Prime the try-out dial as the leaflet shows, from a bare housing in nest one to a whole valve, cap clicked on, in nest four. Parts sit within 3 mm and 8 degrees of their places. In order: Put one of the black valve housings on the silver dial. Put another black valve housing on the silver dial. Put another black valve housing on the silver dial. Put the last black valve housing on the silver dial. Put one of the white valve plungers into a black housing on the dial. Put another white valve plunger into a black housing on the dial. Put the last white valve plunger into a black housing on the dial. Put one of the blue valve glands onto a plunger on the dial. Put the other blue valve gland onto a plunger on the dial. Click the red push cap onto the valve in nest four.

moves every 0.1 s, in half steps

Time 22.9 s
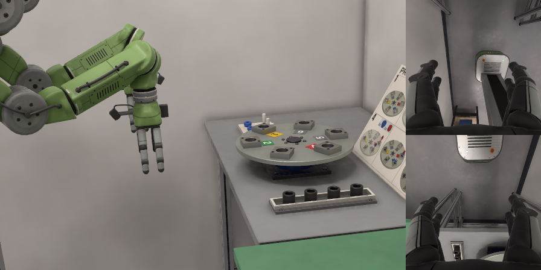C518 R461628594500600500483500598126t518426647i518574647m482574647r482426647e398582553 L444628676500600500517500401126t518574647i518426647m482426647r482574647e376588647

R498498499 L498498499
hold
R498500499e500498500 Le504514502
hold
hold
hold
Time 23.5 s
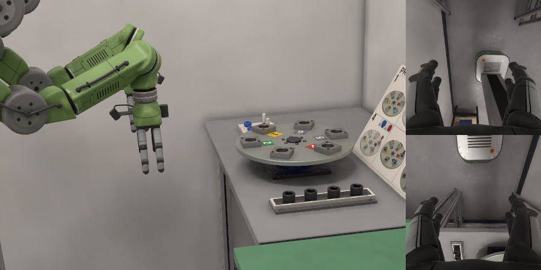C518 R461628594500600500483500598126t518426647i518574647m482574647r482426647e398581553 L444628676500600500517500401126t518574647i518426647m482426647r482574647e377589647

hold
hold
B504501500
B513504499
B523508497
B532511496
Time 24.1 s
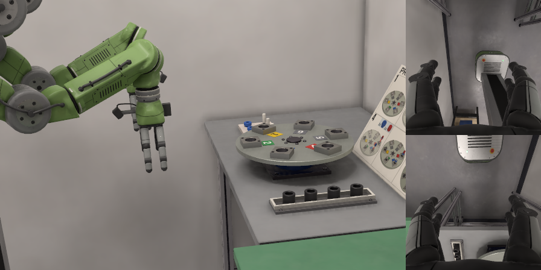C518 R464628595500600500483500599126t518426647i518574647m482574647r482426647e403581555 L447628678500600500517500401126t518574647i518426647m482426647r482574647e382589649

B541513496
B548515496
B553517495
B556519494
B558519494
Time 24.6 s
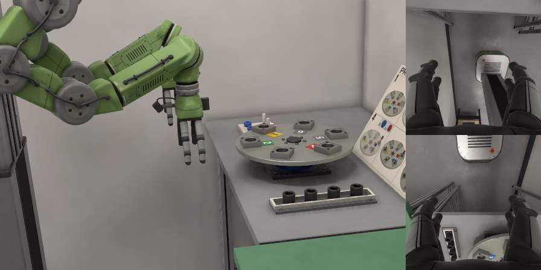C518 R487628605500600500485500599126t518426647i518574647m482574647r482426647e426581567 L471628688500600500515500401126t518574647i518426647m482426647r482574647e406589661

B558518494
L498500499 B556518495
B552517495
B546515495
B540512496
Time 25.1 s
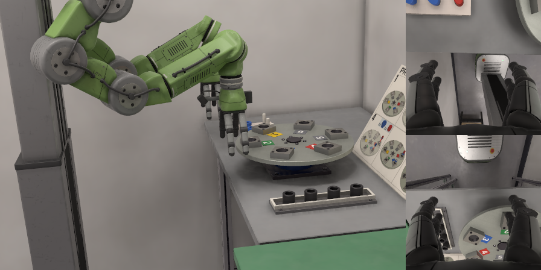C518 R517629618499600500487500599126t518426647i518574647m482574647r482426647e451581579 L503629701499600500513500401126t518574647i518426647m482426647r482574647e434589674

B532510497
B522507498
B511504499
hold
hold
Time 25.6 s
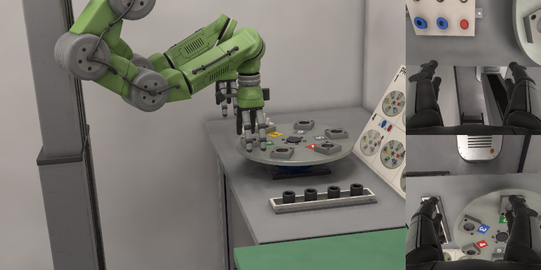C518 R526629622499600500487500599126t518426647i518574647m482574647r482426647e461581583 L513629705500600500512500401126t518574647i518426647m482426647r482574647e444589679

hold
hold
hold
hold
hold
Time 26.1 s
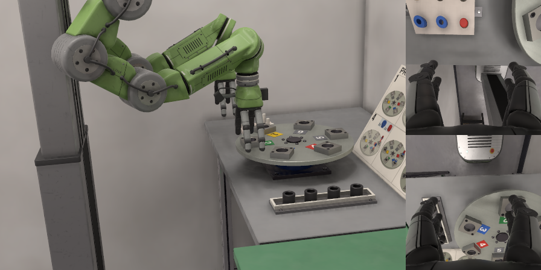C518 R526628622500600500487500599126t518426647i518574647m482574647r482426647e461581584 L512628705500600500512500401126t518574647i518426647m482426647r482574647e444589679

hold
hold
R503500486t500503500i500498500m500498500r500502500 L511496500
R514502471t500508500i500492500m500492500r500508500e503502499 L529498503e526488510
R529504449t500512500i500488500m500488500r500512500e503498497 L554498511500498500500
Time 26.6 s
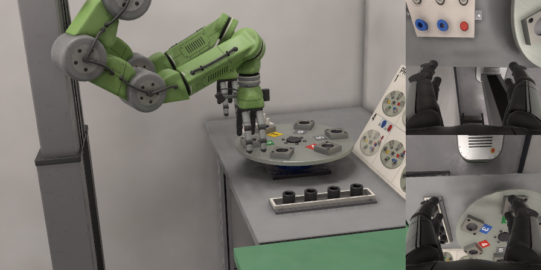C518 R527629619500600500487500599125t518430647i518571647m482571647r482429647e461581583 L515628706500600500512500401126t518574647i518426647m482426647r482574647e447588680

R539506429t500511500i500489500m500489500r500511500 L574498519500496500500
R546508413t500508500i500489500m500489500r500510500 L587498535500496500500
R551506406t500506500i500489500m500489500r500511500 L588498550501496498500
R552508402t500504500i500489500m500489500r500511500 L577498561501494498500
R549514405t500505500i500489500m500489500r500511500 L564502567
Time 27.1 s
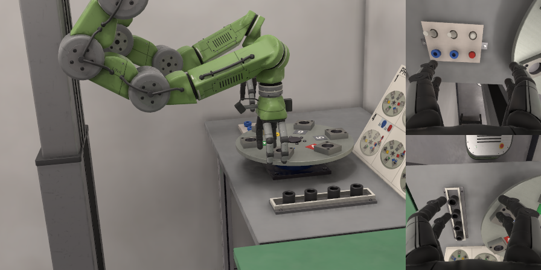C518 R540631597499600501487499599093t518443647i518553647m482553647r482447647e465581582 L536629716498600500516500401126t518574647i518426647m482426647r482574647e468585689

R538534421t500507500i500489500m500489500r500511500 L551502561501496496500
R528554442498498499500t500508500i500489500m500489500r500511500 L539502548
R515562467t500509500i500489500m500489500r500511500 L524504531
R506558485t500509500i500488500m500488500r500512500 L512506518
R500544496t500509500i500488500m500488500r500512500 L504506506
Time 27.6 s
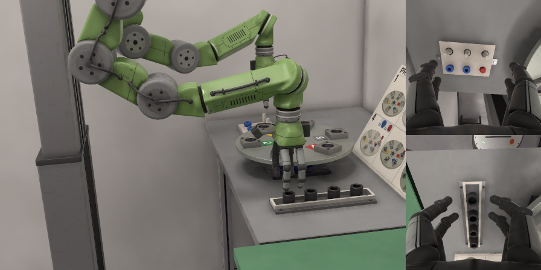C518 R547644584499600500486499599066t518455647i518537647m482537647r482463647e470586581 L546630727499600500518500402126t518574647i518426647m482426647r482574647e478584695

R496528499t500508500i500488500m500488500r500512500 L499502502
R497514501t500510500i500494500m500494500r500506500
Rt500512499i500495499m500495499r500506499
Rt500512500 L498500499
Rt500502499i500493498m500493498r500507498
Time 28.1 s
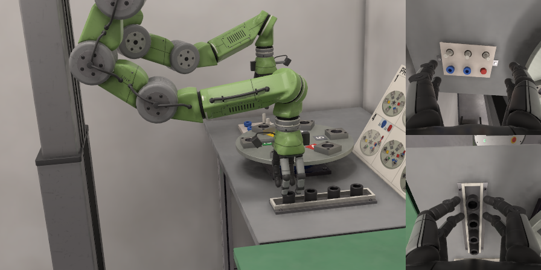C518 R547648584499600500486500599039t518471647i518526646m482526646r482475646e470587581 L547631727500600500518500402126t518574647i518426647m482426647r482574647e478584695

Rt500501500i500499500m500499500r500501500
Rt500502500
Rt500507499i500496499m500496499r500504499
Rt500501500i500501500m500501500r500499500
R496498499t500501500i500498500m500498500r500501500 L496498499
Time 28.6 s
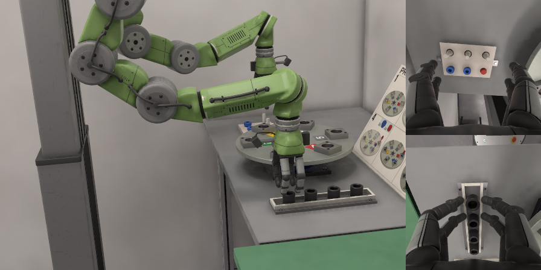C518 R547648584499600500486500599030t518476646i518522646m482522646r482479646e470587581 L547631727500600500518500402126t518574647i518426647m482426647r482574647e478584695

Ri500503501m500503501r500497501 L496496499
hold
hold
hold
R499512497t500504500i500495500m500495500r500505500
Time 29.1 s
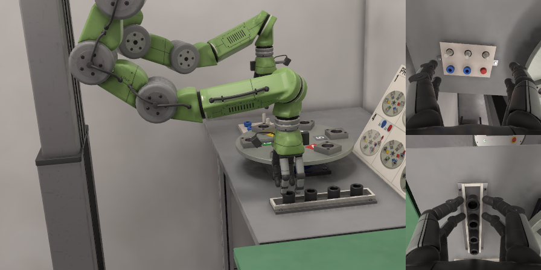C518 R546648584499600500486500599033t518475646i518524646m482524646r482476646e469587581 L546630727500600500518500402126t518574647i518426647m482426647r482574647e478584695

R499526497i500495500m500495500
R501528498t500505500
R501522498t500504500i500495500m500495500r500505500
R499512497t500504500i500495500m500495500r500505500
R498504499t500504500
